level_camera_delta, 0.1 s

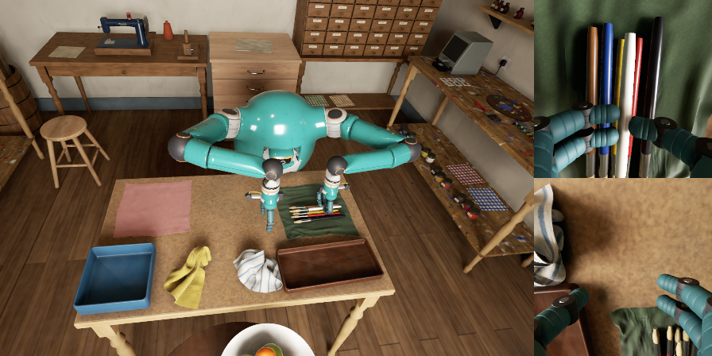R 64 901 727, 1 100 -6, -12 6 99, 68, tips 0 -43 145, 12 42 147, -12 42 147. L 300 966 849, -1 100 0, 18 0 -98, 7, tips 0 14 129, 12 -11 130, -12 -11 131. Base. Camera 1000, 5 69 72, 100 -7 0

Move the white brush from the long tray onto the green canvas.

R502501498500500500499t500501500i500499500m500499500 L500500500500500500493t500496498i500504498m500502499
